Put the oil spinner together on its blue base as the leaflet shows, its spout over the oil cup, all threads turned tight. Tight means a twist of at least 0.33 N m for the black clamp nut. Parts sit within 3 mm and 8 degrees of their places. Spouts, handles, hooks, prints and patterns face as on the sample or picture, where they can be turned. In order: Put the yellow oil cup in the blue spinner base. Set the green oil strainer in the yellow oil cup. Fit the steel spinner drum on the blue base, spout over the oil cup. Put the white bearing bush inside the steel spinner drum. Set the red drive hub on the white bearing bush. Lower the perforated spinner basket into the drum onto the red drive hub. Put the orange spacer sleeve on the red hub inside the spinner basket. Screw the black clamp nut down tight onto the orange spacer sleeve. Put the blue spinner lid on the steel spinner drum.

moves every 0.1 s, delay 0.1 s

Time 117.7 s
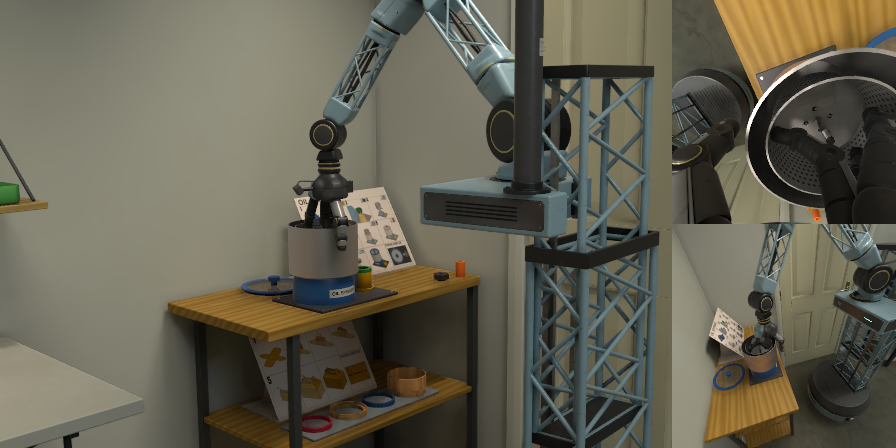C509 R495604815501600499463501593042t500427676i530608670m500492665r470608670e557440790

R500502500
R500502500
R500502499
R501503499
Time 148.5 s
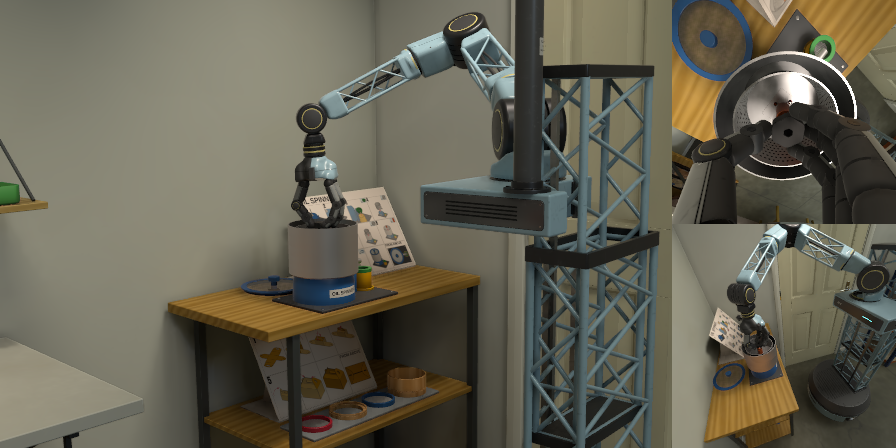C509 R488593828507600500598493482039t500473675i530515676m500535679r470516675e589475827

R500501500
R499502501
R499503500
R500502500
R501502500
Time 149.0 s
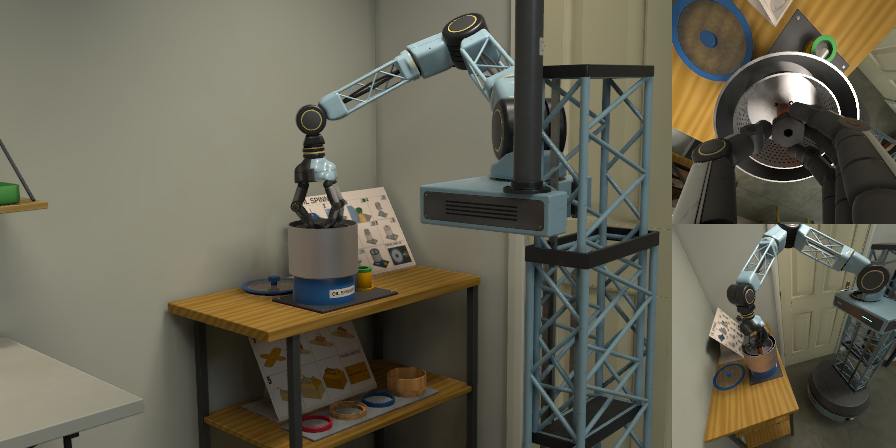C509 R488594828507600500598493482039t500473675i530515676m500535679r470516675e588476827

R501502500
R500503500
R500503500
R500505500
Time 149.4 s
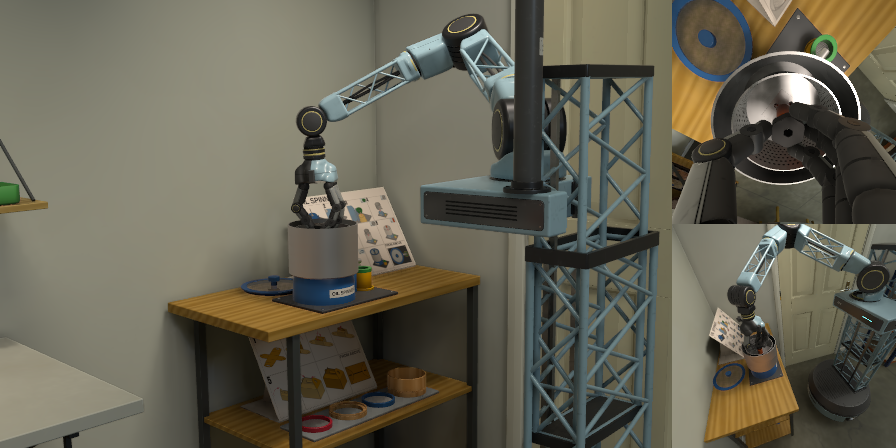C509 R488596829507600500598493482039t500473675i530515676m500535679r470516675e588476827

R500505500
R500504499
R500503499
R500500500
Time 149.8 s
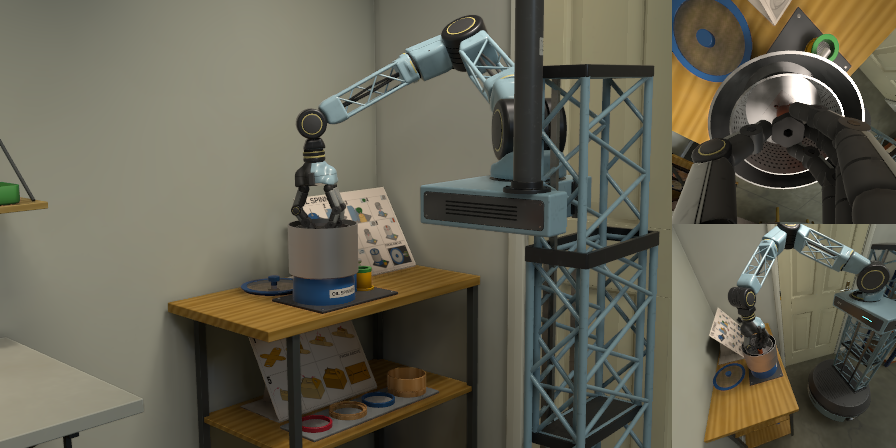C509 R488597829507600500598493482039t500473675i530515676m500535679r470516675e588477827

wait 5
R500499499
R500497499
hold
hold
hold
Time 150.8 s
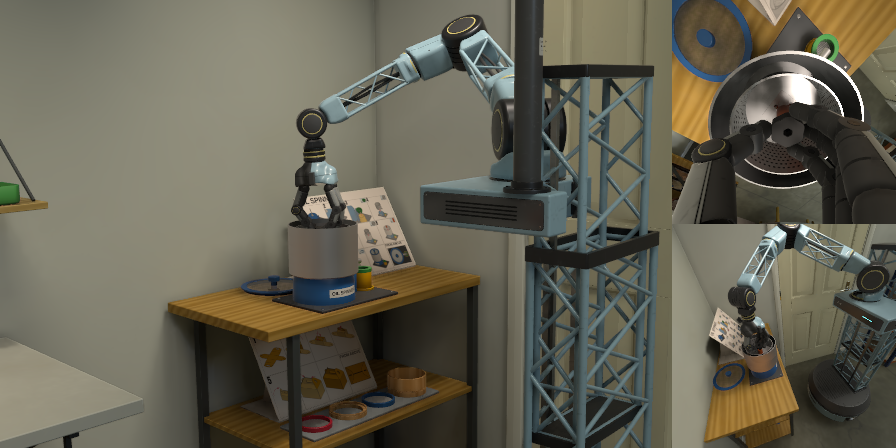C509 R488596829507600500598493482039t500472675i530515676m500535679r470516675e588476827

hold
hold
hold
R500500499501499500500
R500500498502499501500
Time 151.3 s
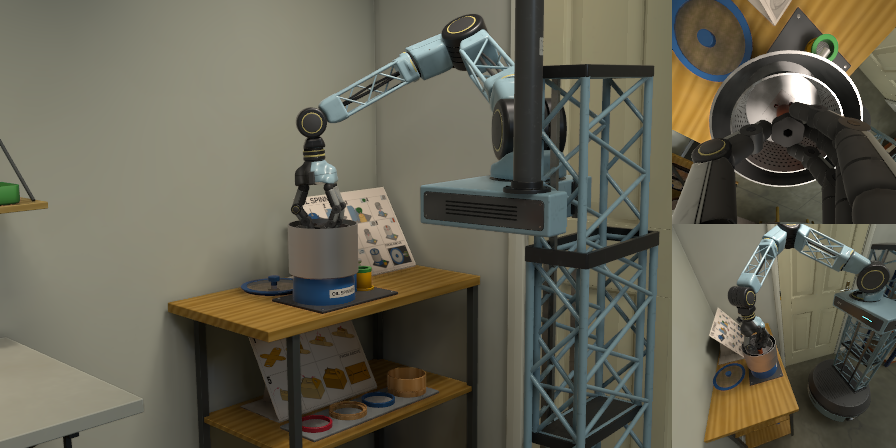C509 R488596828507600500598493482039t500472675i530515676m500535679r470516675e588476827

R500500498503500501500
hold
R500501499
R500500500
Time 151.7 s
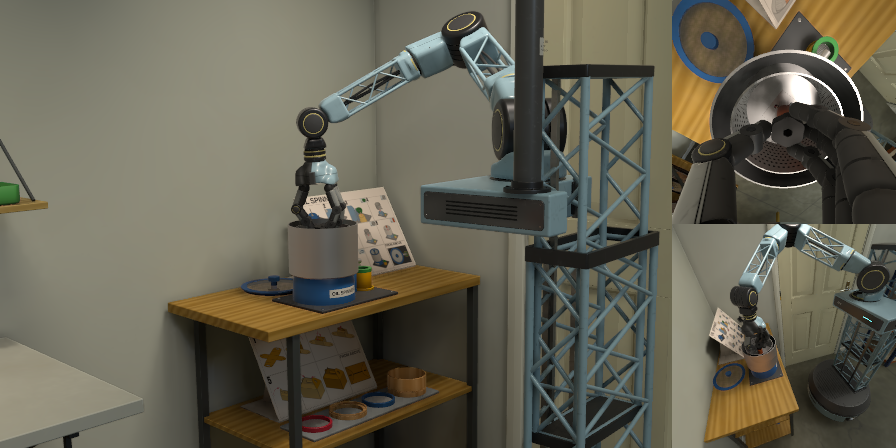C509 R488596828506600503598495482039t500472675i530515676m500535679r470516675e588474826

hold
R500499499
hold
hold
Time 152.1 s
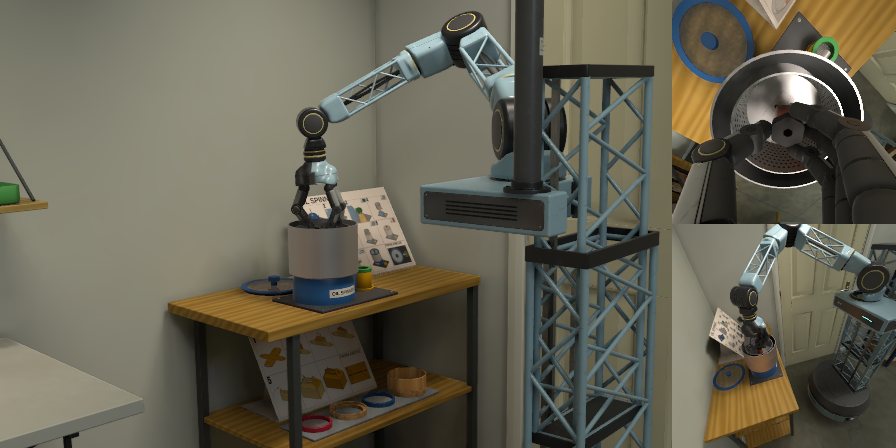C509 R488596828506600503598495482039t500472675i530515676m500535679r470516675e588474826

hold
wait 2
R500501499
R499502499
R499502499
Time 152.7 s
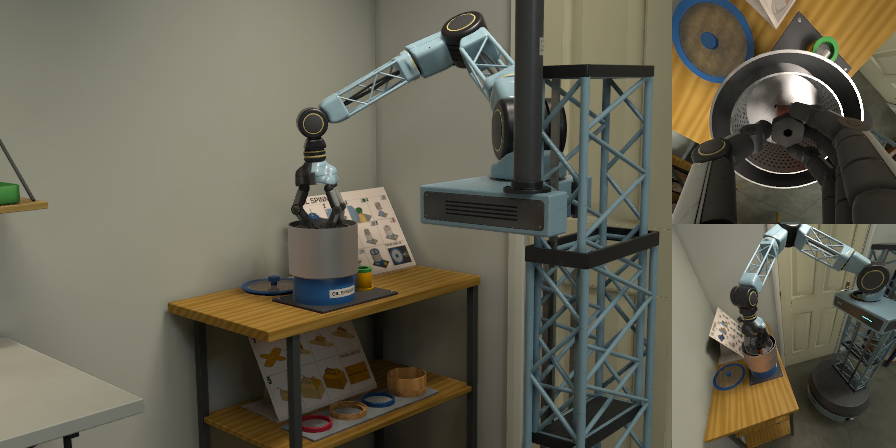C509 R488596828506600503598495482039t500473675i530515676m500535679r470516675e588475826

R500502498
hold
R501501498
hold
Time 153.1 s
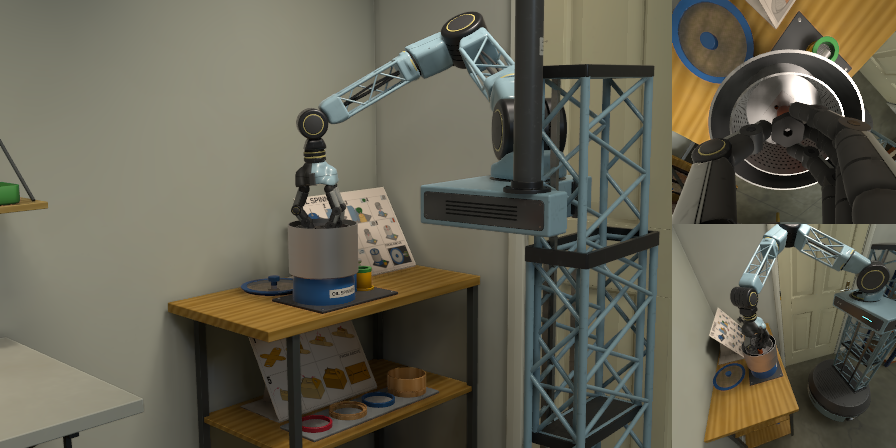C509 R488597828506600503598495482039t500472675i530515676m500535679r470515675e588475826

R501501499
hold
R501501500
R500501500
hold
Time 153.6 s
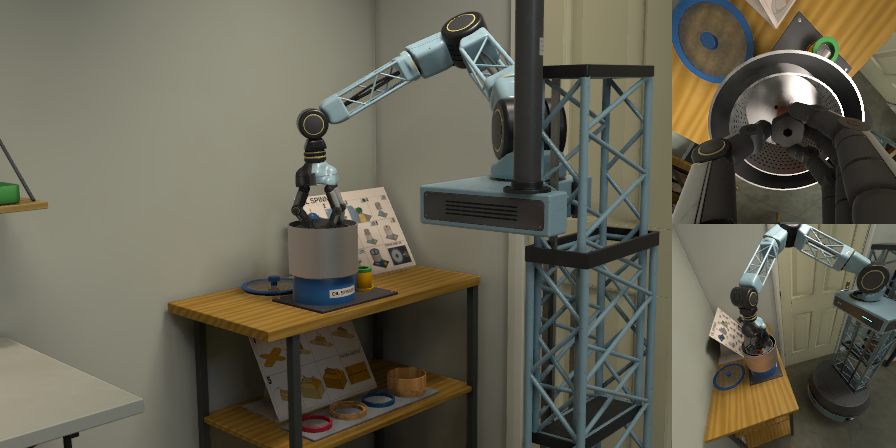C509 R488597828506600503598495482039t500472675i530515676m500535679r470515675e588475826

R499501499
hold
R499502498
Rt500513497m500476493
R500501498
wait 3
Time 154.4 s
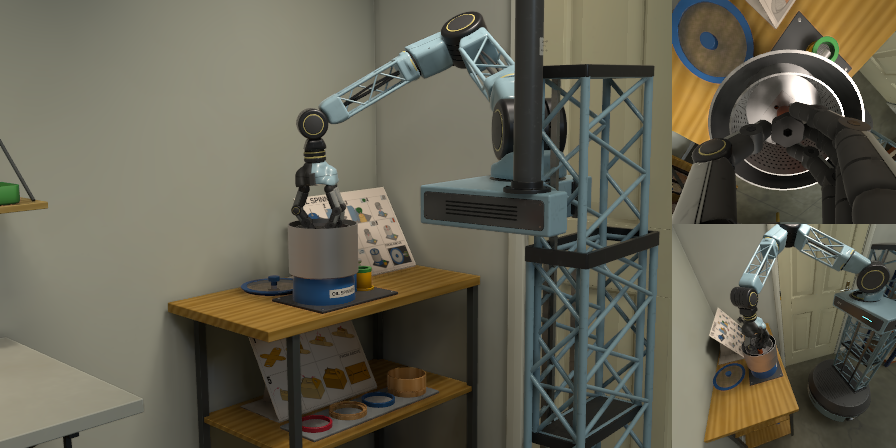C509 R488597828506600503598495482039t500472676i530515676m500535679r470515675e588475826

R500502498499500499500
R500503498
R500505498
R500500500
R500499499
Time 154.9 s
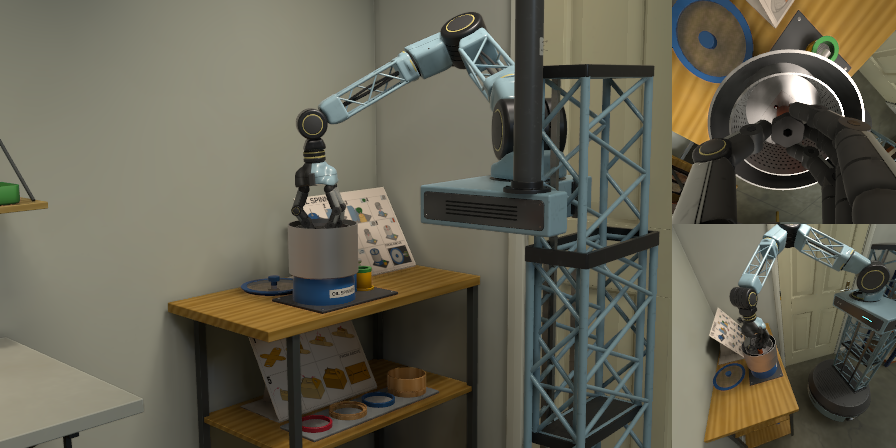C509 R488597828507600502598494482039t500472676i530515676m500535679r470515675e587475826

hold
hold
hold
hold
R500499498500500499500
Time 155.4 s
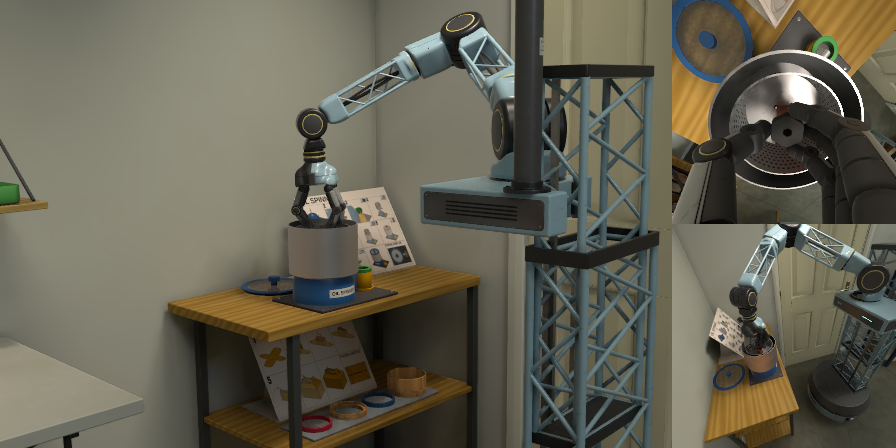C509 R488596828507600502598494482039t500472676i530515676m500535679r470515675e587475826

hold
R500498498
hold
hold
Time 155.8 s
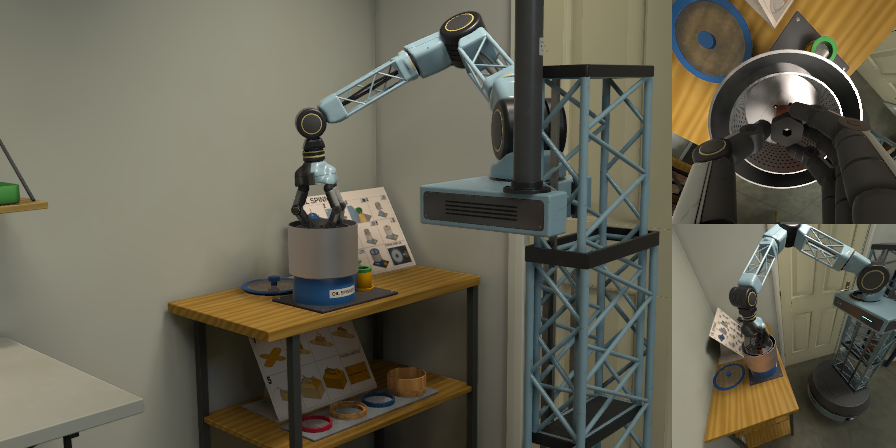C509 R488596828508600502598493482039t500471676i530515676m500534679r470515675e587474826

hold
hold
hold
R501500498
R501500498499500500500
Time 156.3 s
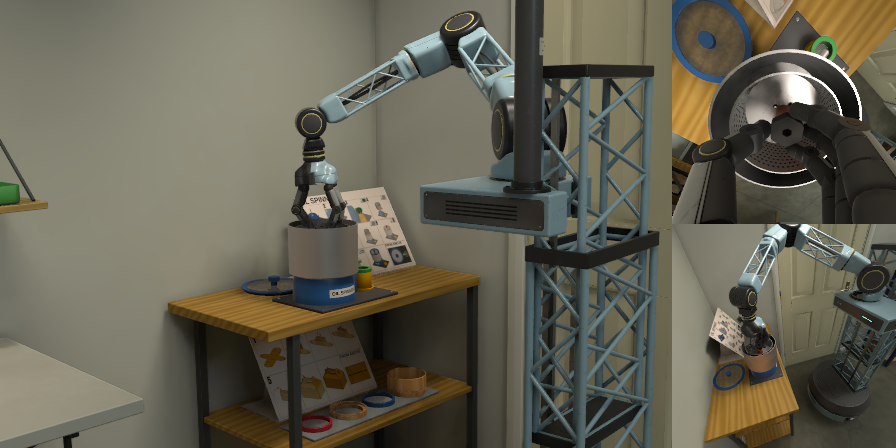C509 R488596828508600502598493482039t500471676i530515676m500534679r470515675e587474826

R501502498
R500500499500500500500
Ri500499500m500479494r500500501
hold
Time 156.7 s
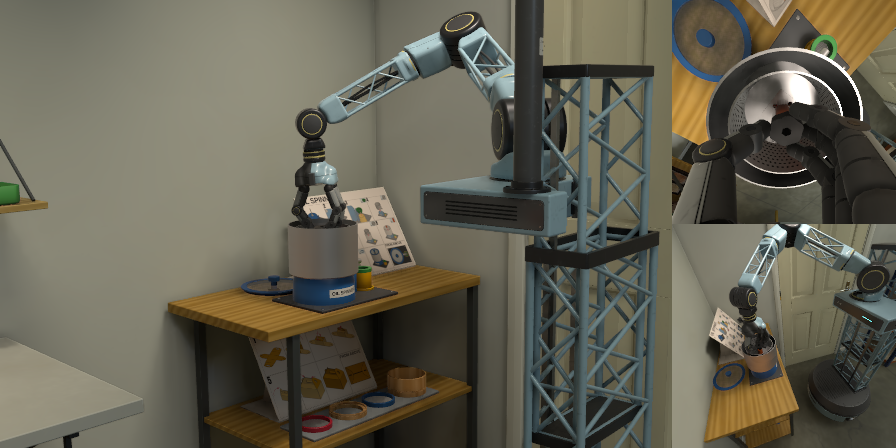C509 R488596828508600502598493482039t500471677i530515676m500533679r470515675e587474826

hold
hold
hold
hold
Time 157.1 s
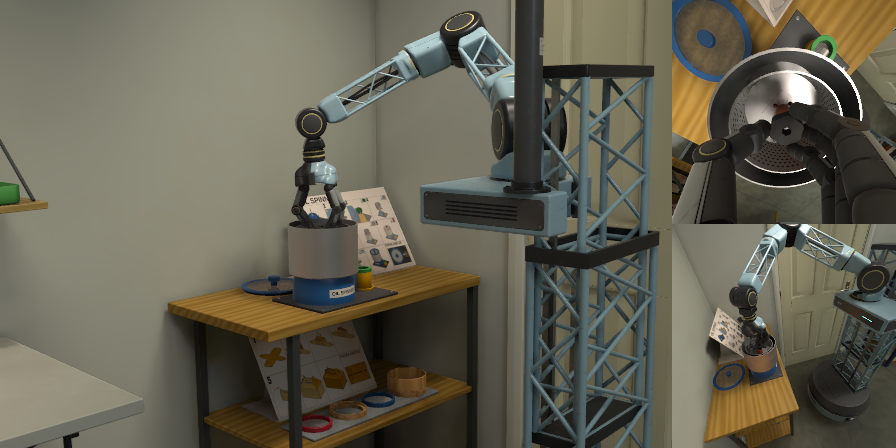C509 R488596828508600502598493482038t500471677i530515676m500533679r470515676e587474826

hold
R500501499
hold
R500502499
